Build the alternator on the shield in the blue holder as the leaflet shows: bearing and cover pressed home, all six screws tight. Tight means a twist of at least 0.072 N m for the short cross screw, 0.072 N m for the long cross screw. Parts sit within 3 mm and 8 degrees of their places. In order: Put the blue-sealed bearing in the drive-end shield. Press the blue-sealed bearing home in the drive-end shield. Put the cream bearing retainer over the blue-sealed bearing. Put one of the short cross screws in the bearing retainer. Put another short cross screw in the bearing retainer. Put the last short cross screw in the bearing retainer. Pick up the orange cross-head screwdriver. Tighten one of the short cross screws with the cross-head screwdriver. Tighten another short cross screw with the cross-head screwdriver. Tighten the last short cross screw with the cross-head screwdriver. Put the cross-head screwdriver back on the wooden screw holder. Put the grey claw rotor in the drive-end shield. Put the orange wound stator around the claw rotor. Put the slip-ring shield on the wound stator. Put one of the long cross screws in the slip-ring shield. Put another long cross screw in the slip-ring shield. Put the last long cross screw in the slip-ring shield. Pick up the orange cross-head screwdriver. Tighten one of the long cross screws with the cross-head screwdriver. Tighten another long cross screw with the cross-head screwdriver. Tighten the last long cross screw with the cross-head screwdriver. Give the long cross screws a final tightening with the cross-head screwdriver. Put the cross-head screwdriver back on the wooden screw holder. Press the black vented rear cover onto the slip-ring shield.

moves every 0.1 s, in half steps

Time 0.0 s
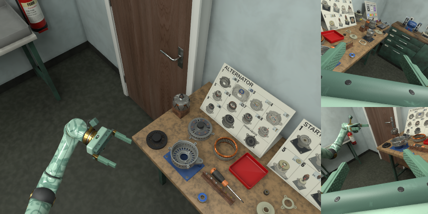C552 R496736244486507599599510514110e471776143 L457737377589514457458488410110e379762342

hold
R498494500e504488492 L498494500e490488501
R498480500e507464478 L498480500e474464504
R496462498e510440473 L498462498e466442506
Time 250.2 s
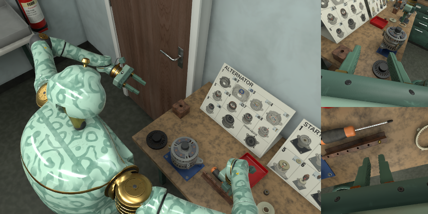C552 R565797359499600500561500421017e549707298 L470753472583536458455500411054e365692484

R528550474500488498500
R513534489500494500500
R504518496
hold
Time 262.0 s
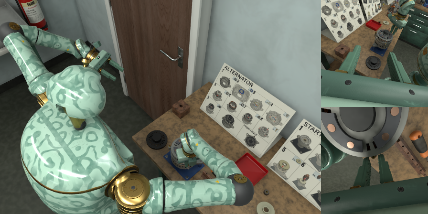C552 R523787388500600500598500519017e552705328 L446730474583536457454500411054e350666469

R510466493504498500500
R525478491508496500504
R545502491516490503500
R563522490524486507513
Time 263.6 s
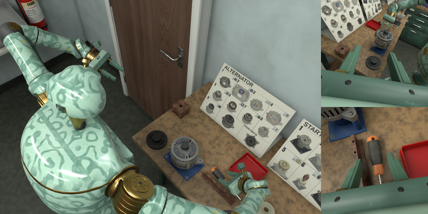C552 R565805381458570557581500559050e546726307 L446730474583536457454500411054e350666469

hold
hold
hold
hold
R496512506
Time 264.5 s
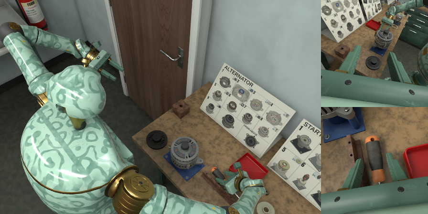C552 R563811384458571557581501559047e545730312 L446730474583536457454500411054e350666469

R491522511
R493520512
R493518510
R496512504
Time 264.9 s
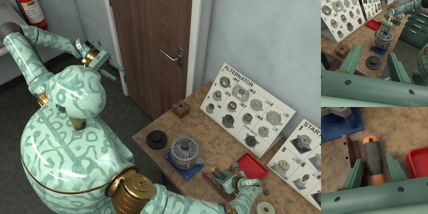C552 R561816387458571557581501559047e544733315 L446730474583536457454500411054e350666469

hold
hold
R500500498500500498460
R500500498500500498460
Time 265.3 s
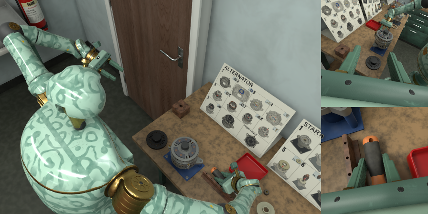C552 R561816387458571557581500559033e544733315 L446730474583536457454500411054e350666469

R500500502502500500467
R500500502
R500500502500500500500
hold
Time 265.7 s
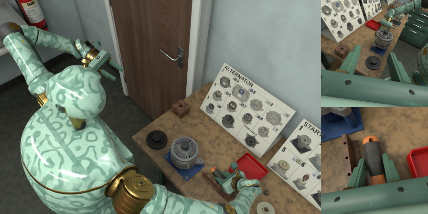C552 R561816387458571557581500559033e544733315 L446730474583536457454500411054e350666469

hold
hold
Le494508500
Le482524497
Le476538497
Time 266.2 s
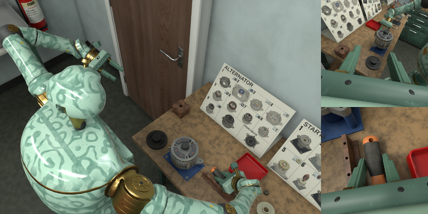C552 R561816387458571557581500559033e544733315 L446730474583536457454500411054e349668468

Le478538497
Le476536495
Le478536495
Le486532497
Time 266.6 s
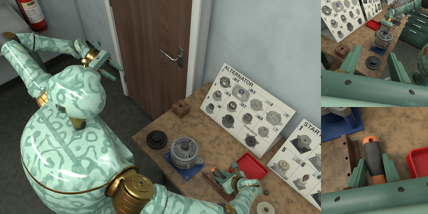C552 R561816387458571557581500559033e544733315 L446730474583536457454500411054e344676467

Le488532497
L502498500e488532497
R500486500 L513502491498500502500e496526504
R500466500 L530508476496498506500
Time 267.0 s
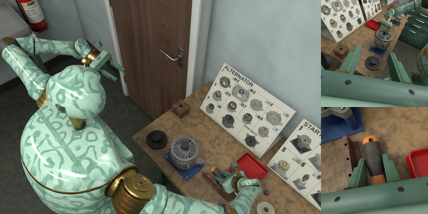C552 R561814387458571557581500559033e544733315 L447730472583536457454498411054e341683467

R496438502506498504500 L548514461491496509500
R488416503513498511500 L563520448485494515500
R475402510521496517500 L572522440481492521500
R461398516529494522500 L572522440479490523500
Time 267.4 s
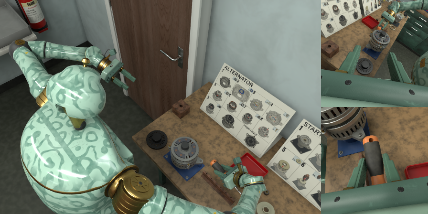C552 R558799388453563562580500560033e546726306 L460734463580541455458485411054e348692474

R449398519532494526500 L572522442476486525500
R439400522534494528500e496490468 L574522440472484528500
R430406524534494528500e496494474 L576520439470484532500
R428414524530494526500 L576522441470484534500
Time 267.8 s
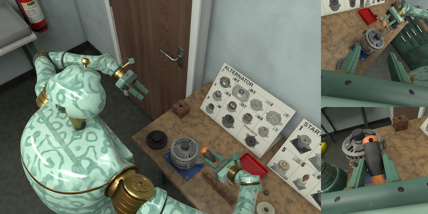C552 R544775393440534573577500564033e545723299 L477740448574549453475456414054e362714481

R437430520523496519500 L574524440470484534500
R451452515513496513500 L570524440470486534500
R469472510508498506500 L570524438470486534500
R486488505 L572524438468486534500
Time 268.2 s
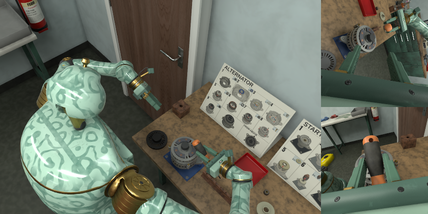C552 R535767396436522574576500565033e544724296 L493746435566555448498433426054e386727484

L574524436468486534500
L572524436470486532500
L572524436474486530500
L572522436476488529500
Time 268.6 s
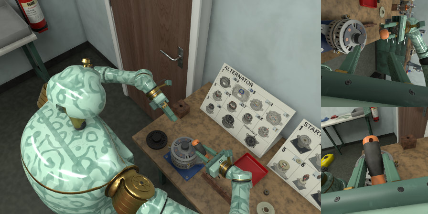C552 R535767396436522574576500565033e544724296 L507750423559557443519422441054e409735479

L572522438478490525500
L570522440481490521500
L559518450485492515500
L544514463491496509500
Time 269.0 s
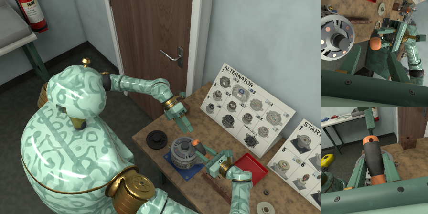C552 R535767396436522574576500565033e544724296 L524755410553557437536418455054e427738471

L525510480496498504500
L508504493
L500500500500498500500
hold
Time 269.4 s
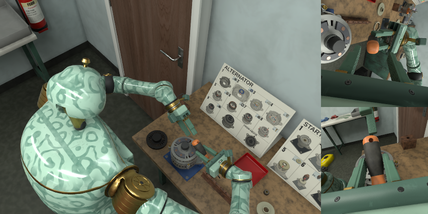C552 R535767396436522574576500565033e544724296 L526756408553557437537418457054e431739468

hold
L502506494
L507516484
L514524475498498500500
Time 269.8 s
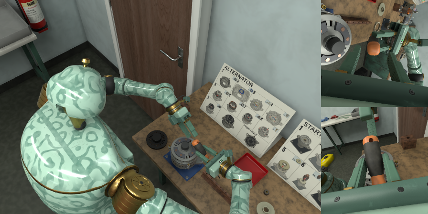C552 R535767396436522574576500565033e544724296 L527757407553557438537418457054e432740467

L518528471
L520528471
L522526471500500498500
L522522473
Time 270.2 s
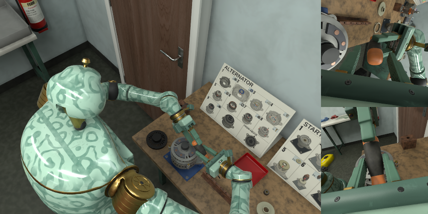C552 R535767396436522574576500565033e544724296 L532764400554556437537417458054e435743461

L520520475
L515518477
L513516483
L509510491
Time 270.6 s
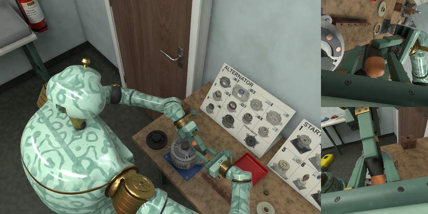C552 R535767396436522574576500565033e544724296 L535768396554556437537417458054e439745457

L502502494
hold
hold
L498498500500500500460
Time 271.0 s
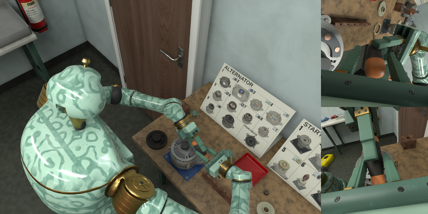C552 R535767396436522574576500565033e544724296 L536768395554556437537417458054e439745456

L500500500500500500460
L500500500500500500460
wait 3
R500498500500500500519
hold
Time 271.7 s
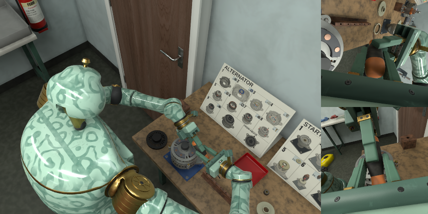C552 R535767396437522574576500565044e544724296 L536768395554556437537417458029e439745456

hold
hold
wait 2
R509490487
R522482471
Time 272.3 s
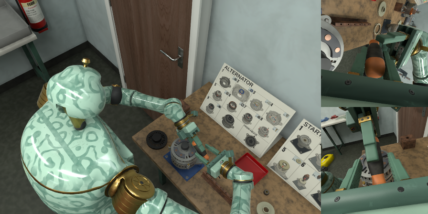C552 R536766395437522574576500565052e544723295 L536768395554556437537417458029e439745456

R533478458498500500500 L498498500
R539480446496500498503 L498496500
R548488433490500493500 L496482502502500502500
R555496419487498489504 L492464505508500506500
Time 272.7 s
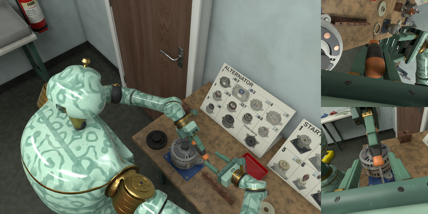C552 R546762382438528573576500565059e543718289 L535766396553558438538419457029e440744457

R560502412485498485500 L481442511517500515500
R558506411483500485500 L469426516525500522500
R555506415483500487500 L457424521532500528500
R551508421485498489500 L448428525538500532500
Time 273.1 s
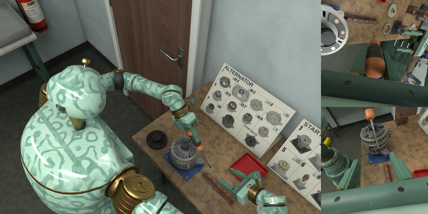C552 R559763363441543569576500565059e541712282 L528751399541577452551437442029e446728464

R538506438491498491500 L446432529540502533500
R525504459494500496504 L442436528540502535500
R511504481 L436440532540500535500
L432444534538500532500
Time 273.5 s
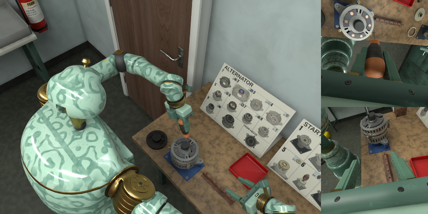C552 R563764356442546567576500565063e541710281 L515738406520595478562470428029e452702467

R498500500500498500497 L430458536532500530500
L432474532528500526500
L446502525521502519500
L463528518515502513500
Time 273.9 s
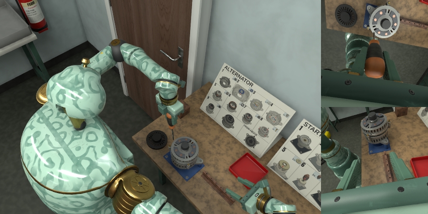C552 R563764356442546567576500566060e541710281 L502735412504600496565494424029e452688467

L479544511509500511500
L492548505508500506500
L496544500
L498534498
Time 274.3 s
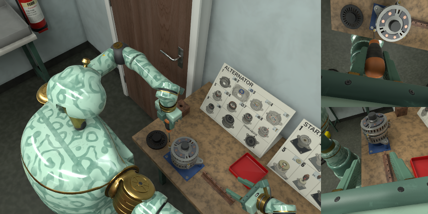C552 R563764356442546567575500566060e541710281 L501745413500600500565500424029e453691466

L498518500
hold
hold
hold
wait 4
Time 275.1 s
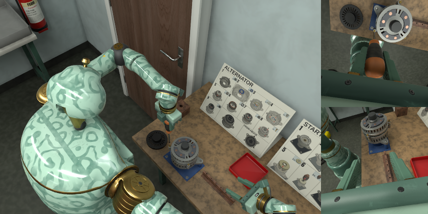C552 R563764356442546567576500566060e541710281 L501746413500600500565500424029e453693467

L500506502498502502500
L502516504496502502500
L502520504496502502500
L500516502498502500500
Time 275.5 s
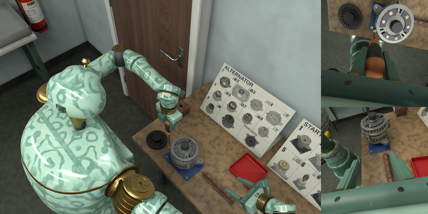C552 R563764356442546567576500566060e541710281 L501750414499600498564499423029e452695467

L498512498
L498510498500502500500
L498512498
L500516500500504500500
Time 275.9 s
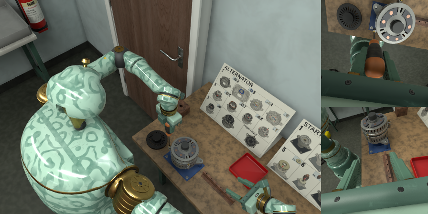C552 R563764356442546567576500566060e541710281 L501753413499600498563499422029e452697467

L500512500500518500500
L498508500500538500500
L498508500500568500500
L498506500502594502500
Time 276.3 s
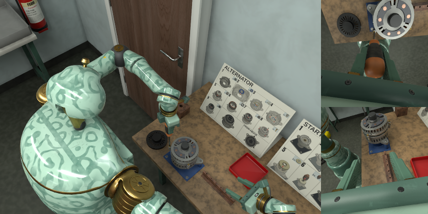C552 R563764356442546567575500566060e541710281 L501753413499600498529499404029e452695467

L498506500502606502500
L498506502500606502500e502482496
L498506502500606502500
L498506502500608500500
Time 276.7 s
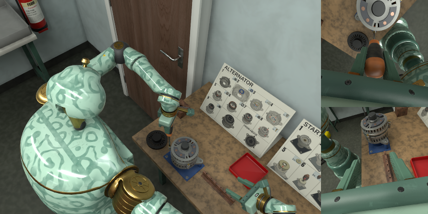C552 R563764356442546567575500566060e541710281 L501753414498600500453499412029e453689466

L498506500502608500500
L500506500502608502500
L500506500502608502500
L498506502502606502500e502486494
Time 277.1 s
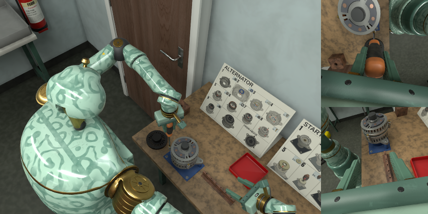C552 R563764356442546567575500566060e541710281 L501753413498600502404499473029e454684464

L498506502502606500500
L500506502502608502500
L500506502502608502500
L500506500502608502500
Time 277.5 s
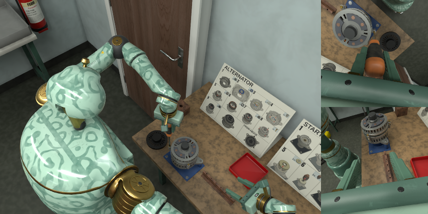C552 R563764356442546567575500566060e541710281 L501753414500600502409499541029e453680463

L500506500502608502500
L498506500502606500500e498494500
L498506500502606500500
L500506502500600502500
